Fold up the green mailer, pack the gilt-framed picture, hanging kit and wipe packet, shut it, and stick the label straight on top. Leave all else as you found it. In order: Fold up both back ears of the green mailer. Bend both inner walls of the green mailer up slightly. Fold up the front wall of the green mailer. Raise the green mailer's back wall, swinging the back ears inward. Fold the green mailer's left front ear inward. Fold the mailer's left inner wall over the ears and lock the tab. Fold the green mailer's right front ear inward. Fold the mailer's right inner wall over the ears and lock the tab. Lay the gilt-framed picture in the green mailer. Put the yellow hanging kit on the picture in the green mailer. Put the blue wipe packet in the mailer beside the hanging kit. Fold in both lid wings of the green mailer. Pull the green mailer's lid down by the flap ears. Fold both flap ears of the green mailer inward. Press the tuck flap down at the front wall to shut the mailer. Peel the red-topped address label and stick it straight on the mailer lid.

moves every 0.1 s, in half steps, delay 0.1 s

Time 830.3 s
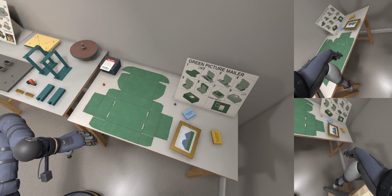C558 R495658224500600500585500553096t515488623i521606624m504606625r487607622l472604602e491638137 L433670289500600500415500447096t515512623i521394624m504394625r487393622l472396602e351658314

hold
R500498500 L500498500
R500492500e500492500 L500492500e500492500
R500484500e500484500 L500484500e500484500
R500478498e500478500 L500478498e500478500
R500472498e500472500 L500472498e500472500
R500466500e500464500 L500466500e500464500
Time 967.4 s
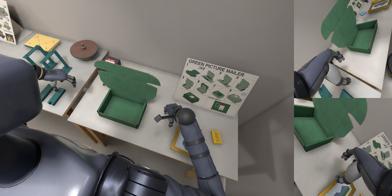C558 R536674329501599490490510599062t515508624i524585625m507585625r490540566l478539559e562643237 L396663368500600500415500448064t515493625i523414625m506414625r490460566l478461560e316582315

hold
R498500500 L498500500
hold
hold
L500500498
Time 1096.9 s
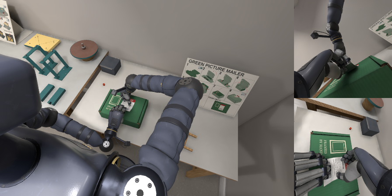C558 R477693365514594469443533575039t515519625i521572625m504573624r487575621l472578609e539597322 L474691351522553582486585449000t515459623i520448625m505448625r488451621l472450609e386664325

Rm499505502 Lt500501500i500499500m500499500r500499500l500499500
Ri500506501m499506502 Lt500502500i500498500m500498500r500497500l500497500
Ri501506501 Lt500503500i500496500m500496500r500496500l500496500
Ri501507501m500506502 Lt500504500i500495500m500495500r500495500l500495500
Rm500507502 Lt500512500i500489500m500490500r500486500l500486500
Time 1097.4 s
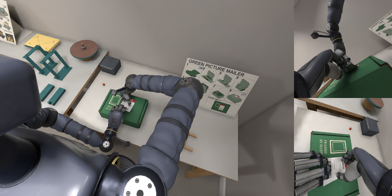C558 R476693365514594469443533575039t515519625i520573625m504573625r487576621l472578609e539597322 L474690350522553582486585449001t515462624i521446625m505445625r488449621l473448609e386664325

Ri501507501 Lt500513500m500491500l500489500
Rm500507502 Lt500512500r500490500
Ri501508501m500508502 Lt500508500l500495500
Li500499500
Ri501509501 Lt500502500
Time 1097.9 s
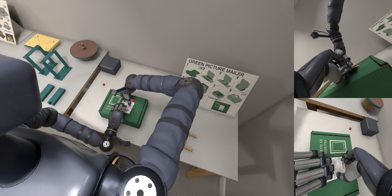C558 R477693365514594469443533575039t515519625i521573625m504573625r487576621l472578609e539597322 L474691351522553582486585449027t515477624i521435625m505435625r488434621l473434609e386664325

Rm499509502 Lt501500500
R502510498 Lt500498500
Ri501509500 Lt500497500
Ri501510500m499509502 Lt500497500
Lt500497500
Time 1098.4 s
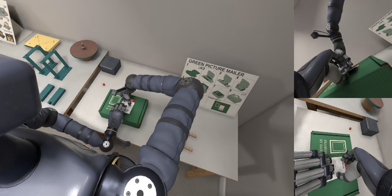C558 R477693365514594469443533575041t515519625i521575625m504574625r487576621l472578609e539597322 L474690350522553582486585449027t515476624i521435625m505435625r488434621l473432609e386664325

hold
Ri500508501 Lt501498501
Rm499509503
Rm500510503 L497500496t501507500i500492500m499492500r500493500l500492500
L491498477t500508500i500490501m499490501r500491500l500491500e489508479
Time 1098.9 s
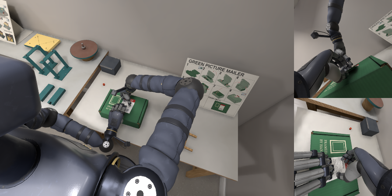C558 R477693365514594469443533575041t515519625i521576625m504575625r487576621l472578609e539597322 L474690350522553582486585449024t515473625i521435625m505435625r488434621l473432609e386664325

L477490461i500492500e469512466
L453472466496504503500m500497500l500497500e443500483
Ri500507501 L440462486491508507500
Rm500510502 L448470507484512514500
Ri500506501 L464484519478516519500
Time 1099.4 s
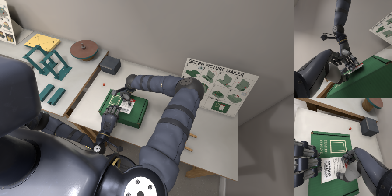C558 R477693365514594469443533575042t515519625i521576625m504575625r487576621l472578609e539597322 L465685343523556580482583447041t515481625i521425625m504425625r487425621l473422609e375663321

L475492523474518520500
L479498523474518520500
L481498525474518520500
L483500524474518520500e461452539
L483500524474518520500e465448541
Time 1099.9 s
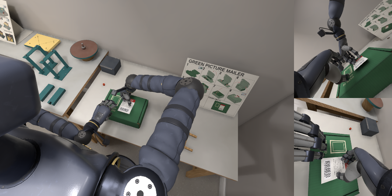C558 R477693365514594469443533575042t515519625i521576626m504575625r487576621l472578609e539597322 L457683347522576561459564435042t515481625i521425625m504425625r488425621l473422609e360653330

L483500522474520520500
L483498522474520520500
L483500524476518519500
Ri500506500m500510502 L483500524476518519500
L483502524474518520500
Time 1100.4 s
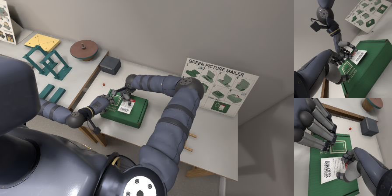C558 R477693365514594469443533575042t515519625i521575626m504575625r487576621l472578609e539597322 L453684352516591539438540433042t515481625i521425625m504425625r488425621l473422609e352639339

L483500524472518520500
L483500524472518520500
L483502522474520520500
L483502522474520520500e500444528
Rm500511502 L483502522475518522500e506446529
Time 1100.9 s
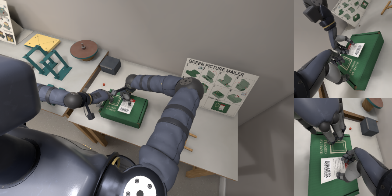C558 R477693365514594469443533575042t515519625i521576625m504575625r487576621l472578609e539597322 L448684356503599515421512439042t515481625i521425625m504425625r488425621l473422609e348625346

L485506524474518520500e512454527
Ri500505501 L487518522474518520500
L488532518478514517500
L493544511487508510500
L497550504
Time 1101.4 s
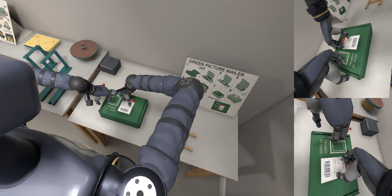C558 R477693365514594469443533575042t515519625i521575625m504575625r487576621l472578609e539597322 L443687361486599494413485453042t515481625i521425625m504425625r488425621l473422609e351614353

Rm500510503 L500542502
L500528502
L496518501
L494518501m500498501
Ri500504500 Li501496502m500497501
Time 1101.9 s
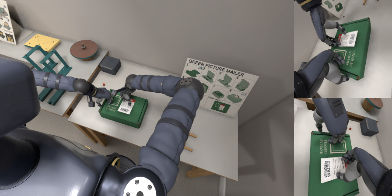C558 R477693365514594469443533575042t515519625i521576626m504576625r487576621l472578609e539597322 L443694361486599493412484455039t515481625i521428624m504427624r488425621l473422609e352617353

Li501495502
R508512497m500509502 Li501494502m500496501
R525512493 L494518499i501493502
R540512485i500502500 Li500492502m500496502
R545512474m499506502 Li500492502
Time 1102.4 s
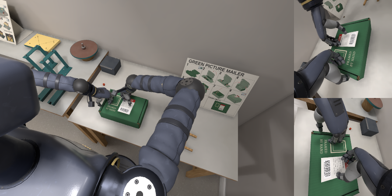C558 R478693364513594470443532575045t515519625i521579626m505579625r487576621l472578609e540597321 L443694362487599493412485455040t515481625i521428625m504426625r488425621l473422609e352617353

R533514463i500497500m499503502 Li500491501
R514514456i500496500m499501502
R494514456m500500502e504496497 Li500490501m500496501
R474512471m500501502e485500510 Li500489501
R462512485m500501502e474502518 Li500488501
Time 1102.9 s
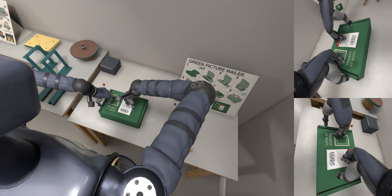C558 R482693356514594470443532576043t515519625i521575626m503577626r487576621l472578609e545595318 L443694361486599493412485455040t515481625i521428625m504426625r488425621l473422609e352617353

R457510492m501503502 Li500487501
R460508487
R470508472m501507502 Li500486502m501495502
R487508459i500502500
R504508457i500502500m500508502 Li500485502
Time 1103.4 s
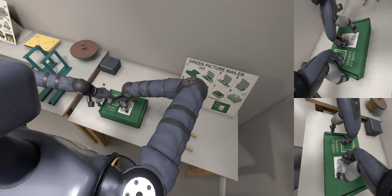C558 R473693352514594469443533575040t515519625i521574625m504573626r487576621l472578609e541595321 L443694361487599493412485455040t515481625i521428625m504425625r488425621l473422609e352618353

R521510463 Li500485501
R538510471 Li500484500m500496501
R544512480
R531512490i500499500m500503501 Lm500497501
Li500484501
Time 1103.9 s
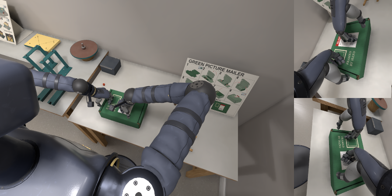C558 R477693344513594470443532575043t515519625i521576625m504577626r487576621l472578609e547595316 L443694361487599493412485455042t515481625i521426625m504424625r488425621l473422609e352618352

Rm500502501
hold
R512500498t500494500i500506500m499508501r500506500l501505500e500492500 L496508503t500506500i500478500m500492502r500494500l500494500
R524468499500502500500t500485500i500515500m499519501r500514500l500513500e517468490 L491474507498498502500t500514500i500467497m500481501r500486500l500489500
R538440501504506501500t500485500i500515500m499521500r500514500l500512499 L484442514500496500500t500515500i500466495m500478500r500486500l500489499
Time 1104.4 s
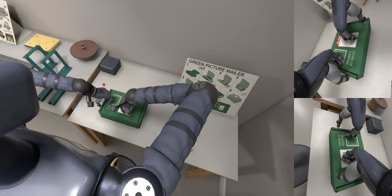C558 R479693343514594469443533575045t515517625i521576626m505578626r487577621l472579609e548594316 L442694361486599493412485455045t515483625i521423626m504422626r487423621l473421610e351617352

R561438502513510504500m500508499l500507499 L473434522503496496500i500493498m500491498r500491500
R580450495519514506500i500503500m500498499l500502499 L456446522505496493500i500511502m500502499l500496499
R590456496521516505500m500495500l500503499e582496402 L451454527505494491500i500515503
R593460500521516505500m500497500e577506393 L452458531505494491500i500510502m500503500
R595462502521514505500m500498500e562500393 L454460532505494491500
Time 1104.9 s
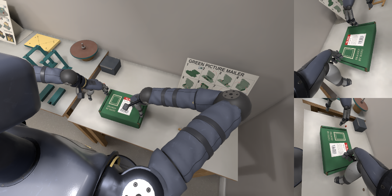C558 R496679344508598480450521584074t515503625i521591626m504593625r487591621l472592608e565586299 L434680367491600495413490451076t515498625i521405625m504408625r487409621l473410609e340608347

R593462502521514505500 L454458532505494491500m500501500e455464464
R591462500521514507500 L452458531505496491500
R581466499519512506500e532506403 L457464528505496491500
R546482498510508503500e516512441 L474482516
hold
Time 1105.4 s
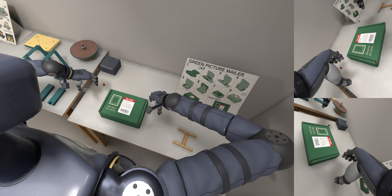C558 R520669345500600499461501592073t515502625i521591626m504591625r487591621l472593608e579586270 L422669375500600500415500447074t515498625i521409625m504409625r487409621l473409608e328600337

L500502502
hold
hold
hold
R501500496
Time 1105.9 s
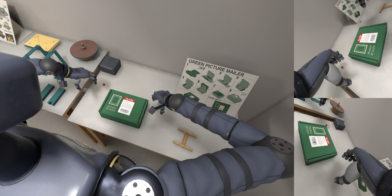C558 R521668345500600500462500592073t515502625i521591626m504591625r487591621l472593608e579587268 L421668376500600500416500446074t515498625i521409625m504409625r487409621l473409608e328599336

L500502498
hold
hold
hold
hold
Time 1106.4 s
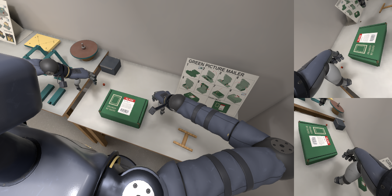C558 R521668345500600500462500592073t515502625i521591626m504591625r487591621l472593608e580587267 L421668376500600500416500446074t515498625i521409625m504409625r487409621l473409608e328600336

hold
hold
hold
hold
hold
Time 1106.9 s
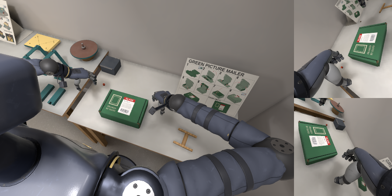C558 R521668345500600500462500592073t515502625i521591626m504591625r487591621l472593608e580587267 L421668376500600500416500446074t515498625i521409625m504409625r487409621l473409608e328600336

hold
hold
hold
hold
hold
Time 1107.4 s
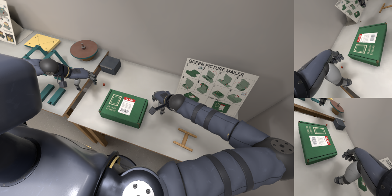C558 R521668345500600500462500592073t515502625i521591626m504591625r487591621l472593608e580587267 L421668376500600500416500446074t515498625i521409625m504409625r487409621l473409608e328600336

done
